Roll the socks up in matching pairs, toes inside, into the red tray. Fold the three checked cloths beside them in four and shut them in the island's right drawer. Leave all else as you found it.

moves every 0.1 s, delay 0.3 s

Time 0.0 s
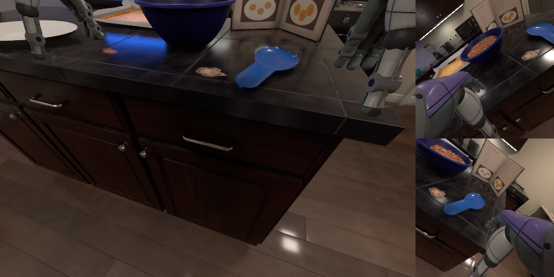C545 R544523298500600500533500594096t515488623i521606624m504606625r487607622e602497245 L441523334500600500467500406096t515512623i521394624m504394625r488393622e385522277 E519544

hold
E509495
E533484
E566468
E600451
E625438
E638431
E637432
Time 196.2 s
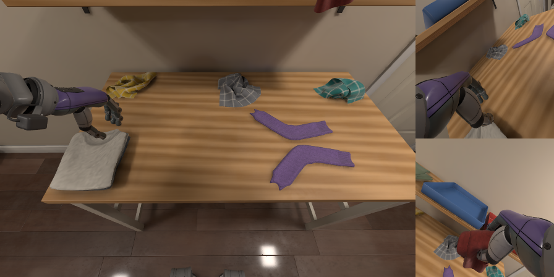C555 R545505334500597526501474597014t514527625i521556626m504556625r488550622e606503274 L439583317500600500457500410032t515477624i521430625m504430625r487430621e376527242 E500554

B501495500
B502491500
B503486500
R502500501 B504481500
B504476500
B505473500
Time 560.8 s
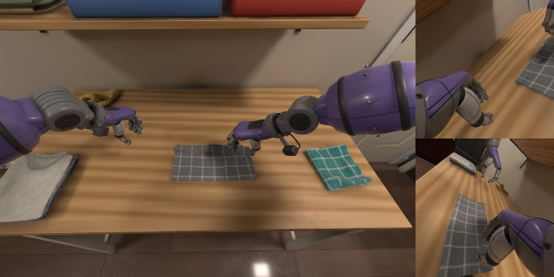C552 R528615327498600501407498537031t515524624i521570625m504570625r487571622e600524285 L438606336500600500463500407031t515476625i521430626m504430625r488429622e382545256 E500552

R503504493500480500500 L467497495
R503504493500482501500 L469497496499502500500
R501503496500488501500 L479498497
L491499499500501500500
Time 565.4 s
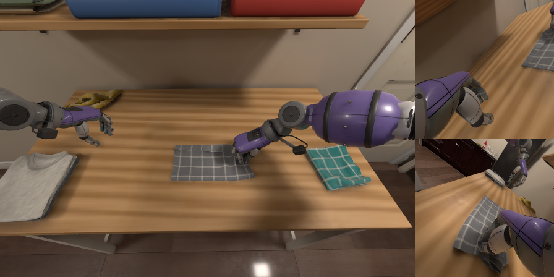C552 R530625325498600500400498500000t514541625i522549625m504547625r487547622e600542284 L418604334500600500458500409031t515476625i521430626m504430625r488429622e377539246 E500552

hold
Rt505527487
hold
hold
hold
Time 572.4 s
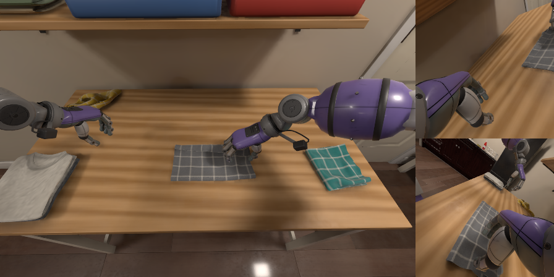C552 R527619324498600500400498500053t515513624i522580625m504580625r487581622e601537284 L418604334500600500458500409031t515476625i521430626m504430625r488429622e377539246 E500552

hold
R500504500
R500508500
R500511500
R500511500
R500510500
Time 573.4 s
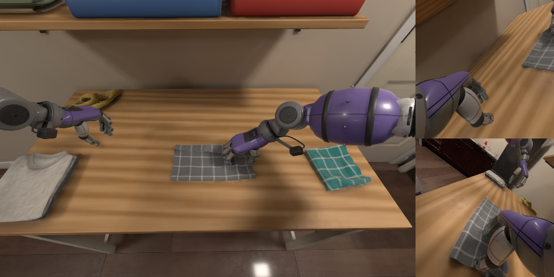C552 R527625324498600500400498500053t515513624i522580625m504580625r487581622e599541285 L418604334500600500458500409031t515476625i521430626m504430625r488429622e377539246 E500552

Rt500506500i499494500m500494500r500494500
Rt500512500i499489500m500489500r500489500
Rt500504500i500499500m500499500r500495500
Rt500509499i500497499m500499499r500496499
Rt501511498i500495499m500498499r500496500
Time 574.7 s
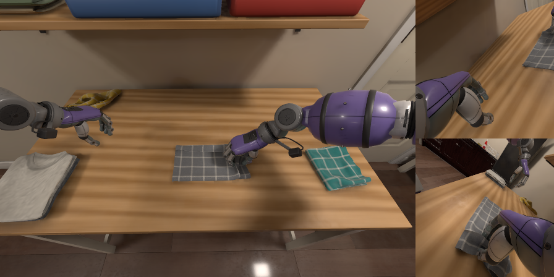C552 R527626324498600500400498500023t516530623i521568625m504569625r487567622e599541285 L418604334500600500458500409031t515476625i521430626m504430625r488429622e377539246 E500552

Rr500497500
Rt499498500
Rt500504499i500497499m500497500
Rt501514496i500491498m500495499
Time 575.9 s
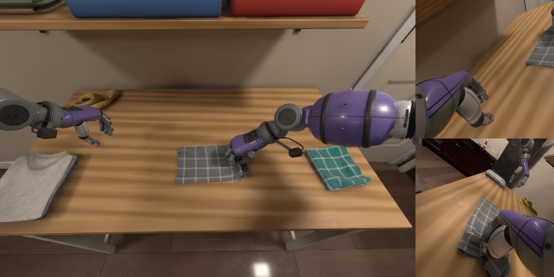C552 R527626324498600500400498500000t516545620i521559624m504559624r487558622e599541285 L418604334500600500458500409031t515476625i521430626m504430625r488429622e377539246 E500552

Rt501515493r500498500
Rt501516492r500498500
Rt501517492i498484494m500492497r500498500
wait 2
Rt502518492r500499499
hold
R500499500i500483494
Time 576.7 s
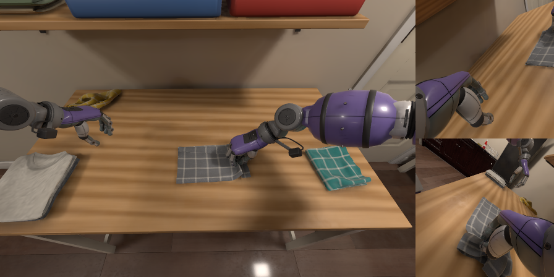C552 R527626324498600500400498500000t516545621i520559625m504558625r487553621e599541285 L418604334500600500458500409031t515476625i521430626m504430625r488429622e377539246 E500552

R500495500500500499500m500492497r500499500
R499491500t502518491
R498488501500500499500t502519491i500483493m500491496
R498488500r500499500e499489502
R498489500
R498488500500500499500t501520491
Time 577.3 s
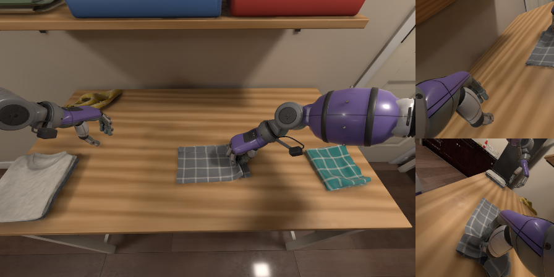C552 R527623324499600500400499500000t517544621i521558626m504557625r487552621e600539285 L418604334500600500458500409031t515476625i521430626m504430625r488429622e377539246 E500552

R497487500i497483493
R496485500
R496485500i498482493
R496485500
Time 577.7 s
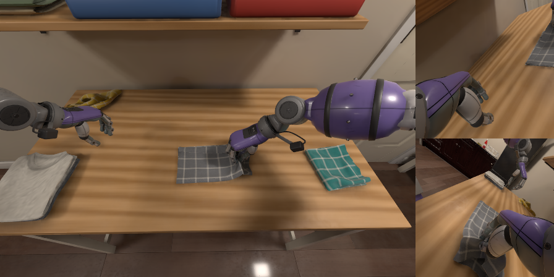C552 R526618324500600500400500500000t517544622i523558626m503557625r487552621e600535285 L418604334500600500458500409031t515476625i521430626m504430625r488429622e377539246 E500552

R497485500m501491496r500499500
R497485501
R497485500
R497489500
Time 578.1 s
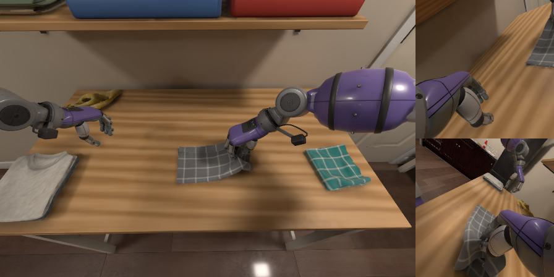C552 R524612324500600500400500500000t517544622i522559626m503557625r487552621e600532285 L418604334500600500458500409031t515476625i521430626m504430625r488429622e377539246 E500552

R499494500t502520490
hold
R500500500
hold
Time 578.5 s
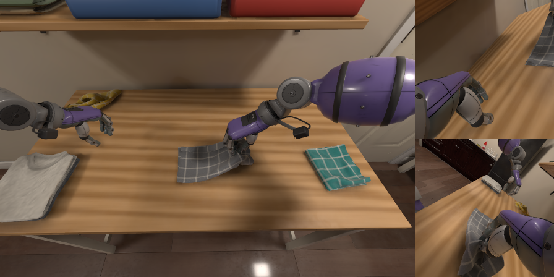C552 R523607324500600500400500500000t517544622i522559626m503557625r487551621e600530285 L418604334500600500458500409031t515476625i521430626m504430625r488429622e377539246 E500552

hold
R501504500500500499500e498497502
R503509500500500497500
R504511500500500496500
R504510500500500496500
R503510500500500497500
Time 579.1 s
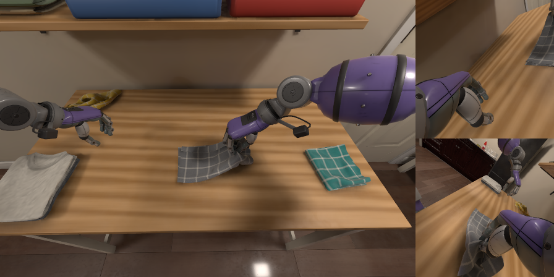C552 R523608324501600500400501500000t517544622i522559626m503557625r487551621e599529286 L418604334500600500458500409031t515476625i521430626m504430625r488429622e377539246 E500552

R503510500500500497500
R504511500500500496500
R504511500500500496500
R504510500
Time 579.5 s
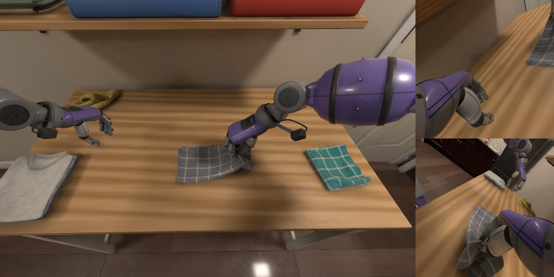C552 R525612324506600500400506500000t517544622i522559626m503557625r487551621e598529287 L418604334500600500458500409031t515476625i521430626m504430625r488429622e377539246 E500552

R505509500m501491496
R506509500
R506509500
R505509500i498481492
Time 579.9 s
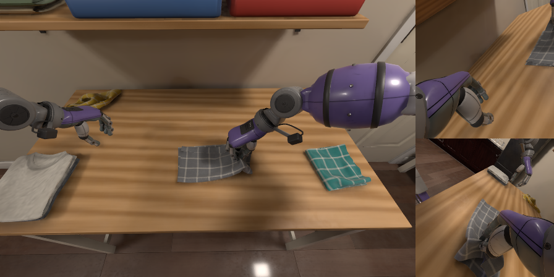C552 R527616324511599500401511500000t517544622i522559626m503557625r487551621e597531287 L418604334500600500458500409031t515476625i521430626m504430625r488429622e377539246 E500552

R505509500t501521490e501503499
R503508500500500503500e502506498
R500507501500500506500m501491496
R499508500500500507500
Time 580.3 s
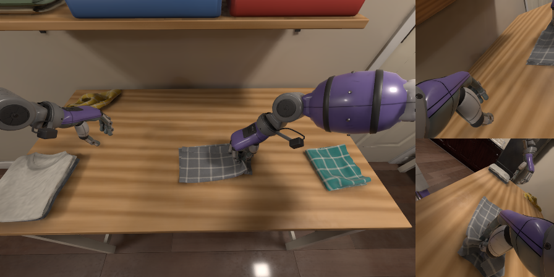C552 R529620324510599500401510500000t517544622i520559626m503557626r487551621e598533287 L418604334500600500458500409031t515476625i521430626m504430625r488429622e377539246 E500552

R499508500500500507500
hold
R500502500
hold
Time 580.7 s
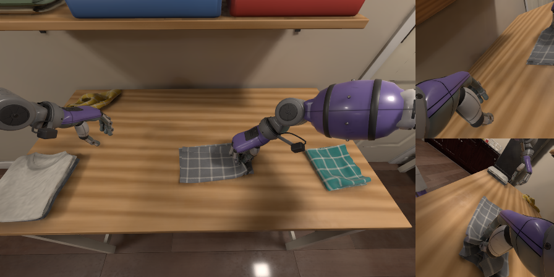C552 R529624324503600500400503500000t516544622i520559626m504557626r487551621e600538285 L418604334500600500458500409031t515476625i521430626m504430625r488429622e377539246 E500552

hold
R500499500500500501500t502520490
R500499500500500502500t501509496i501491496m500499498r500507502
R500498499t499486502i501509500m500513500r500519502
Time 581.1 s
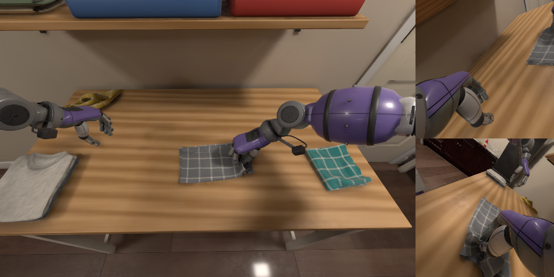C552 R529624324500600500400500500000t516544622i520559626m504557626r487551621e600539284 L418604334500600500458500409031t515476625i521430626m504430625r488429622e377539246 E500552

R500498500t499470503i501521500m500521500r499529500
R500497500t499467502i500523500r501522499
R500498500t499480500i500514499m500512499
R500498500r501504499
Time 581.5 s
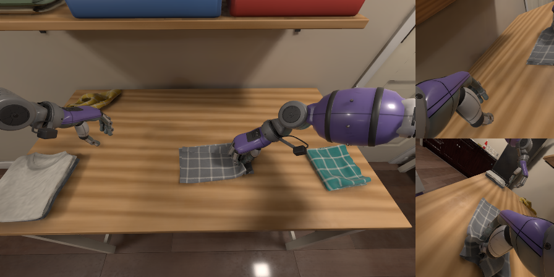C552 R529624324498600500400498500022t516532624i521568626m504569626r487569623e601539284 L418604334500600500458500409031t515476625i521430626m504430625r488429622e377539246 E500552

R500498500i500501500m500503500
R500498500
R500498500
R500498500
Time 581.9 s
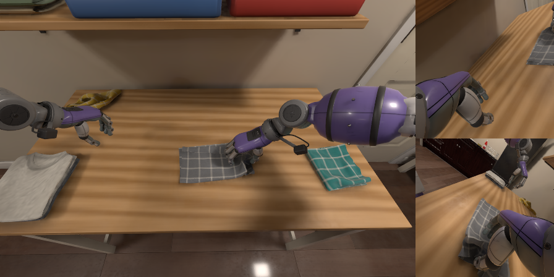C552 R529623324498600500400498500055t515512624i521582625m504581625r488582622e601539283 L418604334500600500458500409031t515476625i521430626m504430625r488429622e377539246 E500552

R500497500t500501500
hold
R500498500
R500498500
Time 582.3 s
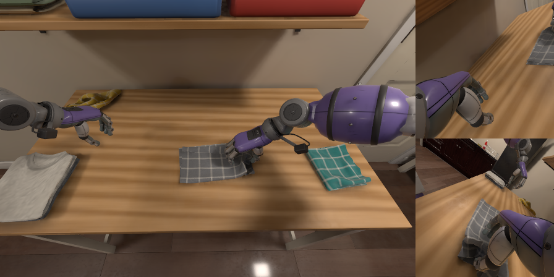C552 R529622324498600500400498500055t515512624i521582625m504582625r488582621e601538283 L418604334500600500458500409031t515476625i521430626m504430625r488429622e377539246 E500552

R500497500
hold
R500498500
hold
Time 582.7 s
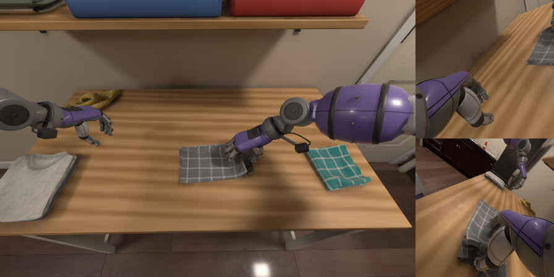C552 R529621324498600500400498500054t515512624i521582625m504582625r488582621e601538283 L418604334500600500458500409031t515476625i521430626m504430625r488429622e377539246 E500552

hold
hold
R502496501 L513501498500506500500t500505500i500495500m500495500r500495500
R503491501500501500500 L526501496500512500500t500507500i500493500m500493500r500493500
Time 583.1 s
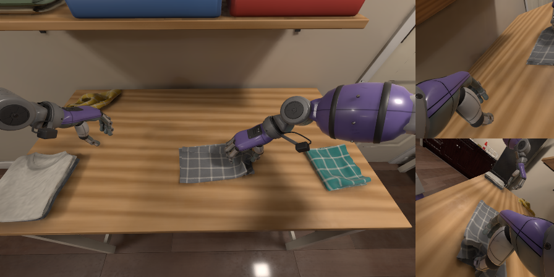C552 R529620324498600500400498500054t515512624i521582625m504582625r488582621e602538283 L418604334500600500458500409031t515476625i521430626m504430625r488429622e377539246 E500552

R504488501 L533501496500515500500
R504488500500501500500 L534502496500515500500e505504514
R504488500500501500500 L533502496500515500500
R504488500500502500500e504490497 L532501496500515500500t500501500
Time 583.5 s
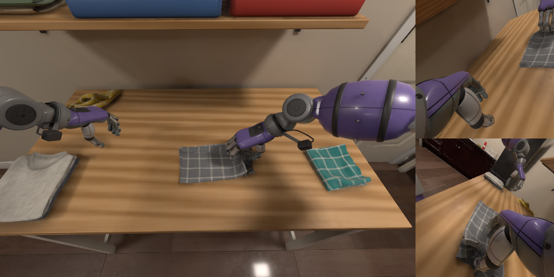C552 R530617324499600500400499500054t515512624i521582625m504582625r488582621e603536282 L427604332500600500446500416043t515482625i521424626m504424625r488423622e378541249 E500552

R504488501 L533501495500515500500
R505488501500502500500 L533502495500515500500
R516491502500506500500 L533504495500516500500
R528493504500511500500 L533506495500516499500
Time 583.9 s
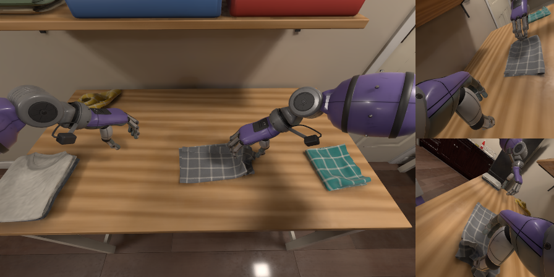C552 R532612324498600500400498503054t515512624i521582625m504582625r488582621e605533281 L441605331500600500429500430045t515483625i521423626m504423625r488422622e381543255 E500552

R534494505500513500500 L533507494500516499500
R535494505500514500500e517494478 L533508494500516499500
R534494505500514500500e515494479 L533508494500517500500
R534494504500514500500e515495477 L533507494500517500500
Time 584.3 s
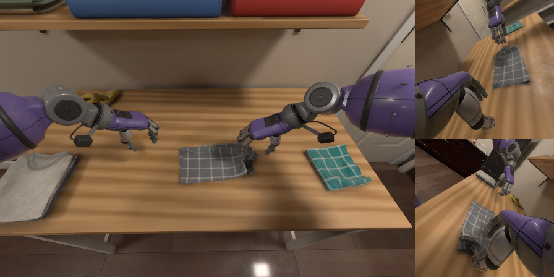C552 R541609325498600501401498516054t515512624i521582625m504582625r488582621e611531274 L455607328501600500415501448045t515483625i521423626m504423625r488422622e385547262 E500552

R534495504500514500500e513497478 L532507495500517499500
R535494505500514500500 L532507495500516499500
R536496506500514500500 L528510495500514500500
R539497506500515500500 L525512496500511500500
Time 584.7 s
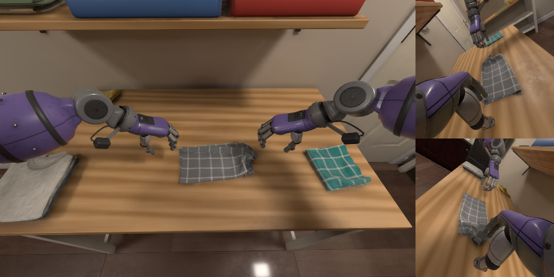C552 R556606327498600501407498536054t515512624i521582625m504582625r488582621e617529265 L468610326501600500404501470045t515483625i521423626m504423625r488422622e392552270 E500552

R539498506500516500500 L522512497500509499500
R539498506500516499500 L522511497501509499500e515507513
R540498506500516499500e506498485 L522512497501510500500
R537498505500514500500 L521511498500509500500
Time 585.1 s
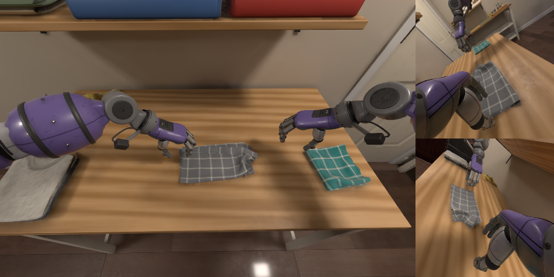C552 R572605330498600501416498555054t515512624i521582625m504582625r488582621e621530256 L479615325502600500401502487045t515484625i521423626m504423625r488422622e399557277 E500552

R524498504500509500500 L513506499500505500500
L505502500
L500500500
R499500500
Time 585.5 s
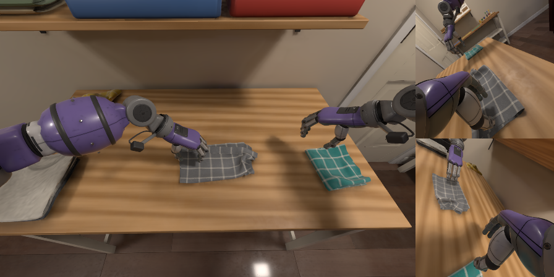C552 R586604332498600501429498570054t515512624i521582625m504582625r488582621e623529250 L487619323502600500400502499045t515484625i521423626m504423625r488422622e405559281 E500552

hold
hold
L506500500t500505500i500495500m500495500r500495500
L512499500t500511500i500489500m500489500r500489500
L515499501500499500500t500515500i500485500m500485500r500485500
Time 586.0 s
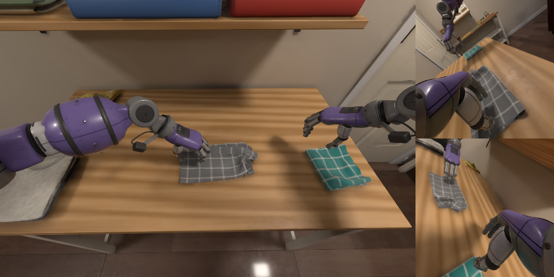C552 R586604332499600501429498570054t515512624i521582625m504582625r488582621e623529250 L487619323502600500400502499045t515484625i521423626m504423625r488422622e406559281 E500552

L514499501
L514499500500499500500
L514499500500498501500
L515499501
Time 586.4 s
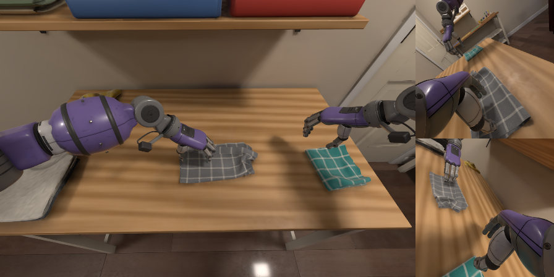C552 R586604332499600501429498570054t515512624i521582625m504582625r488582621e623529250 L492619324502600500400502498071t515496625i521410626m504410625r488409622e409560283 E500552

L515499500500499500500
L515500500
L514501500
L514502500
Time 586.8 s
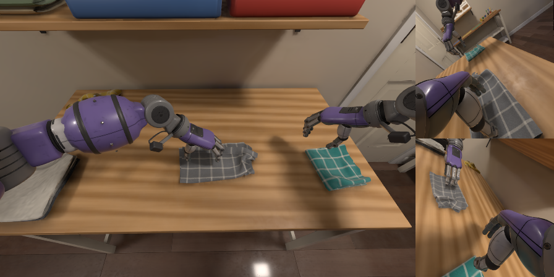C552 R586604332499600501429498570054t515512624i521582625m504582625r488582621e623529250 L498618324501600500400501496078t515500625i521407626m504407625r488406622e413560286 E500552

L514502500
L515502500
L515501500e512499507
L514502500
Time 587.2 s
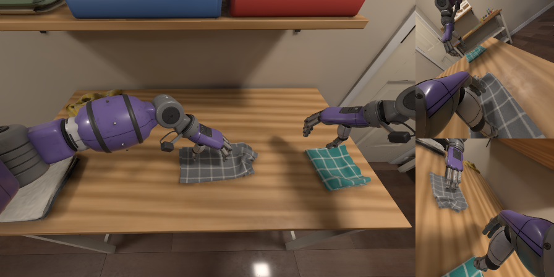C552 R586604332499600501429498570054t515512624i521582625m504582625r488582621e623529250 L504619324501600500400501496078t515500625i521407626m504407625r488406622e417562288 E500552

L513501500
L509501500
hold
hold
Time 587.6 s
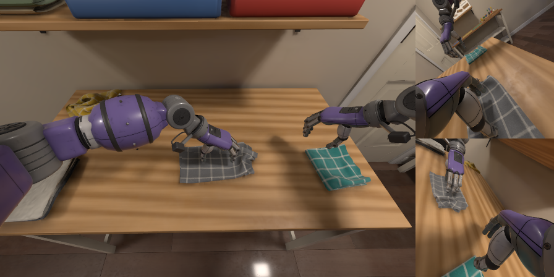C552 R586604332499600501429498570054t515512624i521582625m504582625r488582621e623529250 L510620324501600500400501496078t515500625i521407626m504407625r488406622e422562290 E500552

hold
L500504500
L500508500
L500510500
L500510500
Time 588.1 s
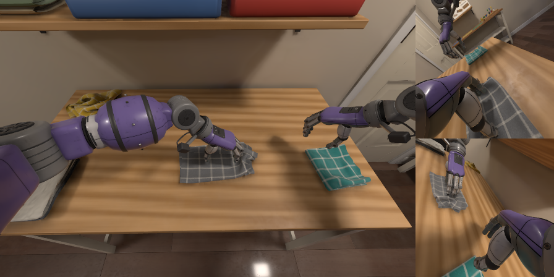C552 R586604332499600501429498570054t515512624i521582625m504582625r488582621e623529250 L512620324501600500400501496078t515500625i521407626m504407625r488406622e423562291 E500552

L500511500
L500511500
hold
hold
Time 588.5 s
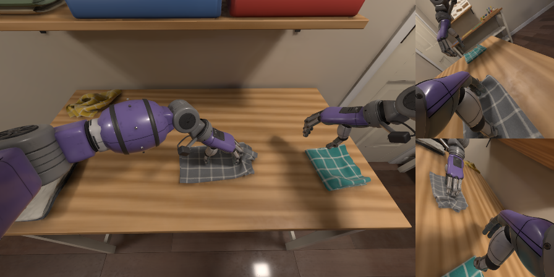C552 R586604332499600501429498570054t515512624i521582625m504582625r488582621e623529250 L512624324501600500400501496078t515500625i521407626m504407625r488406622e424564290 E500552

hold
Lt501498500i500501500m500503500r500502500
Lt500492500i500507500m500508500r500507500
Lt500488500i500510500m500512500r500511500
Lt500488500i500510500m500512500r500511500
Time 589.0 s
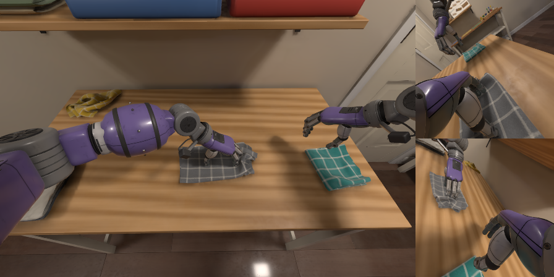C552 R586604332499600501429498570054t515512624i521582625m504582625r488582621e623529250 L512626324501600500400501496078t515500624i521407626m504407625r488407622e424565290 E500552

Lt500489500i500510500m500512500r500511500
L500502500t500489500i500511500m500505500r500506500
Lt501490500i500505500m500505500r500505500
Lt501497500i500505500m500504500r500504500
